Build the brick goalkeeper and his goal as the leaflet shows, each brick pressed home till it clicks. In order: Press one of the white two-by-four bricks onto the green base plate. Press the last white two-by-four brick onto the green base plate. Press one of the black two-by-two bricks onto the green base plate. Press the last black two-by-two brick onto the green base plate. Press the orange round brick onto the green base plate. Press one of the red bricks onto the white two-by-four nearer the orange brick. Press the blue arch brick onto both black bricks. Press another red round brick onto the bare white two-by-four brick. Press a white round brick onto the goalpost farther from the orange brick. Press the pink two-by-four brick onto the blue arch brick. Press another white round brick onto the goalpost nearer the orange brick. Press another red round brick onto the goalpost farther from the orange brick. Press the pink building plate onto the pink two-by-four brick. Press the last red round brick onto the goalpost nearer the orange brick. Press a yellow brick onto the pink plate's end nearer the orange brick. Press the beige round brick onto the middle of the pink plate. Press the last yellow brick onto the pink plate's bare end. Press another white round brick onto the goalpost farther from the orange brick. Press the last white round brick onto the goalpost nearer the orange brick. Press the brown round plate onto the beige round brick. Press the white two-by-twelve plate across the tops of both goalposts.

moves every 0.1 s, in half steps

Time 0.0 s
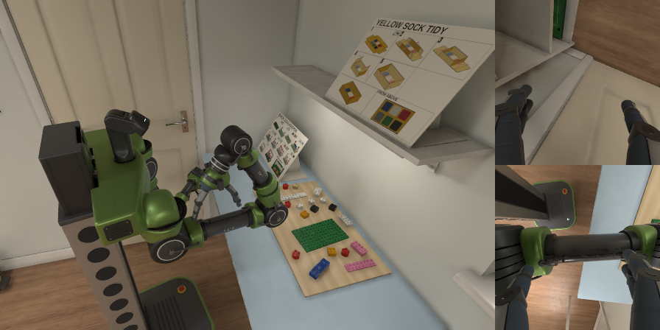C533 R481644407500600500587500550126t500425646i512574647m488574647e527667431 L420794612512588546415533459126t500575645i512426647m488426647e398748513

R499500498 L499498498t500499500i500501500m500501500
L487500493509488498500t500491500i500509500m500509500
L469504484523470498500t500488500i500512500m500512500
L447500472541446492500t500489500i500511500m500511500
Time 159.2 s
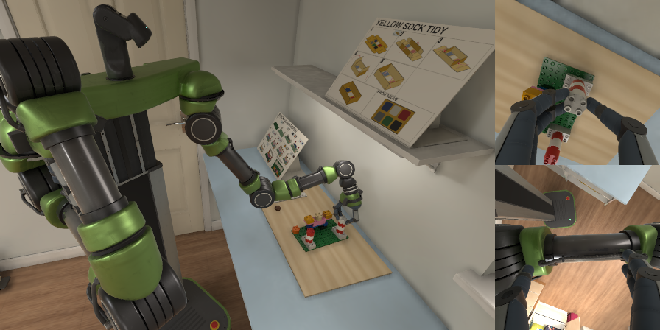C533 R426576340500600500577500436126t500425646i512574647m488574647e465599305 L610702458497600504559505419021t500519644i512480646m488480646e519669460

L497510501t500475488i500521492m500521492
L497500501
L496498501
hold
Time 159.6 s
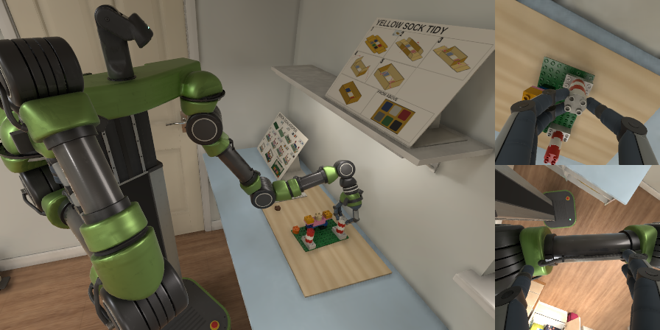C533 R427576340500600500577500436126t500425646i512574647m488574647e465599305 L610702458496600504559505419022t500519644i512480646m488480646e519669460

hold
hold
hold
Lt500481492i500516494m500516494
L498496499t500493498i500506499m500506499
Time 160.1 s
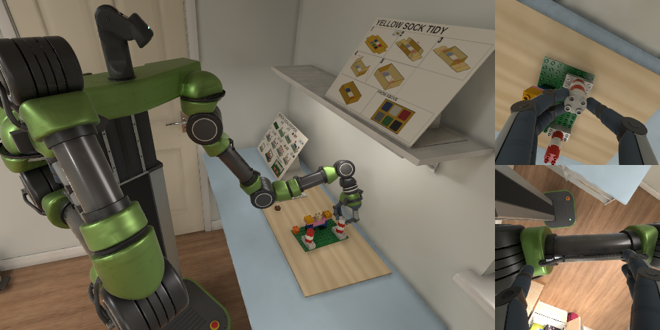C533 R426576340500600500577500436126t500425646i512574647m488574647e465599305 L610702458496600504559505419022t500519644i512480646m488480646e519669460

L498490499t500501500i500499500m500499500
L498482499t500502500i500498500m500498500
L497466501t500503500i500497500m500497500
L494450504500498500500t500503500i500496500m500497500
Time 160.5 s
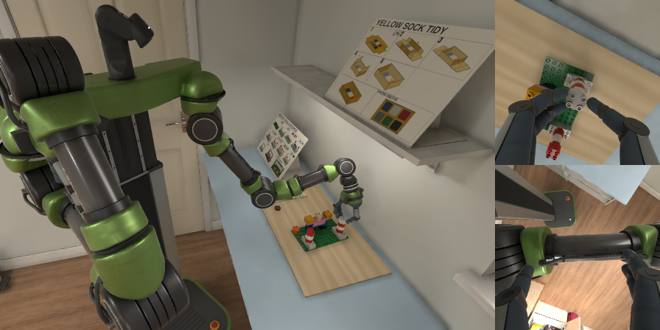C533 R426576340500600500577500436126t500425646i512574647m488574647e465599305 L610700458496600503559505419028t500522644i512477646m488477647e520669460

L478450522500494500500t500513501i500488500m500488500
L455460546500488500500
L427476579501482498500
L406488603499478497500t500504500m500496500
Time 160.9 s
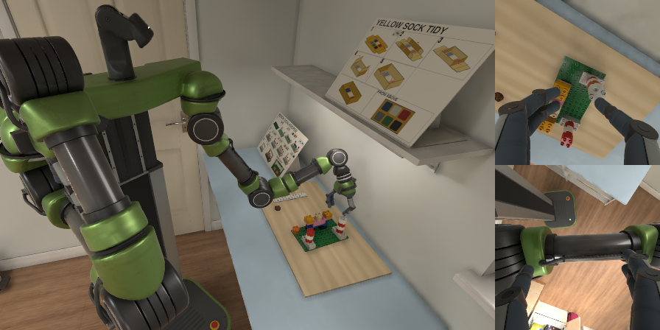C533 R426576340500600500577500436126t500425646i512574647m488574647e465599305 L602692467497600503565505424051t500535645i512466647m488466647e517670463

L393500618498474499500
L387508622498472499500
L386516624500472500500
L387520622501472498500
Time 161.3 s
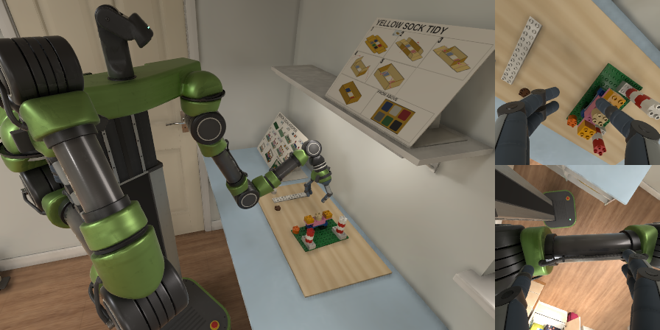C533 R426576340500600500577500436126t500425646i512574647m488574647e465599305 L583694489498600501577503436053t500536645i512465647m488465647e502677468

L387526622500472500500
L387530622498472499500
L389534623498472499500
L389538621501472498500
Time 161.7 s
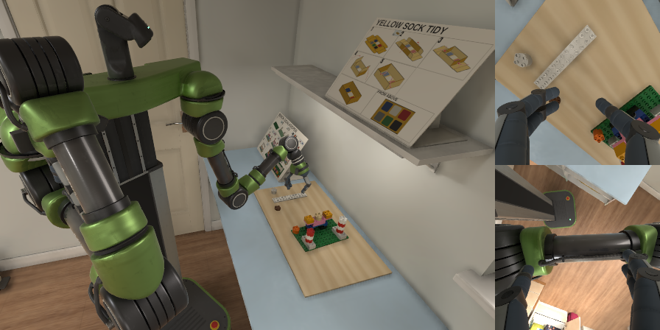C533 R426576340500600500577500436126t500425646i512574647m488574647e465599305 L564700511499600500587501450053t500536645i512465647m488465647e490680470

L393544618501474498500
L397548611501474498500
L413552595501478498500
L428554577502482501500
